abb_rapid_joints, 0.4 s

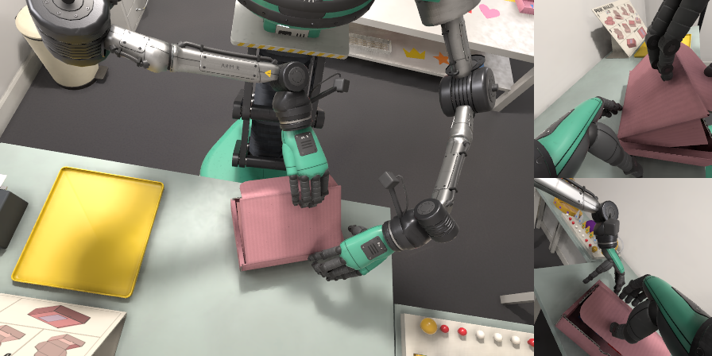R joints 93 28 -109 126 24 -71 93, 405 53 922, 21 9 -97, 89 39 22, 45, tips 15 17 125, 21 77 126, 4 77 125, -12 77 122, -27 79 109. L joints 36 38 -36 88 78 -67 -21, 495 132 830, -25 -22 -94, -67 75 0, 96, tips 15 12 123, 21 -106 124, 4 -106 125, -13 -107 122, -28 -105 102. Torso joints 278. Base. Camera 680 -75 1524, -43 7 -90, -6 99 10
T_ROB_R: MoveAbsJ [92.7,28.2,-108.5,126.3,24.1,-70.8,92.9], vmax, fine, tool0;
T_ROB_R: g_MoveTo 45.2;
T_ROB_R: Set_thumb [15.2,16.7,124.7];
T_ROB_R: Set_index [20.9,77.1,125.5];
T_ROB_R: Set_middle [4.0,76.6,125.2];
T_ROB_R: Set_ring [-12.3,77.5,121.7];
T_ROB_R: Set_little [-27.5,79.3,109.2];
T_ROB_L: MoveAbsJ [36.0,38.1,-36.0,87.6,78.2,-66.5,-21.1], vmax, fine, tool0;
T_ROB_L: g_MoveTo 96.0;
T_ROB_L: Set_thumb [14.8,12.4,122.9];
T_ROB_L: Set_index [21.1,-105.9,124.1];
T_ROB_L: Set_middle [3.9,-106.4,125.2];
T_ROB_L: Set_ring [-12.6,-107.1,121.6];
T_ROB_L: Set_little [-28.1,-104.6,102.1];
Set_torso [278.0];
Set_base [0.0,0.0,0.0];

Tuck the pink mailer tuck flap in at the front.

T_ROB_R: MoveAbsJ [89.8,28.4,-112.9,127.9,10.2,-72.8,98.9], vmax, fine, tool0;
T_ROB_R: g_MoveTo 45.8;
T_ROB_R: Set_thumb [15.3,16.5,123.7];
T_ROB_R: Set_index [20.9,76.9,125.5];
T_ROB_R: Set_middle [4.0,76.5,125.3];
T_ROB_R: Set_ring [-12.3,77.8,121.7];
T_ROB_R: Set_little [-27.5,79.1,109.4];
T_ROB_L: MoveAbsJ [35.9,37.9,-36.0,87.3,78.2,-66.4,-21.3], vmax, fine, tool0;
T_ROB_L: Set_thumb [14.9,11.9,122.5];
T_ROB_L: Set_index [21.5,-106.5,123.6];
T_ROB_L: Set_middle [4.0,-105.9,125.0];
T_ROB_L: Set_ring [-12.5,-107.1,121.6];
T_ROB_L: Set_little [-28.0,-104.8,102.2];
Set_torso [279.1];
Set_base [0.1,0.0,0.0];
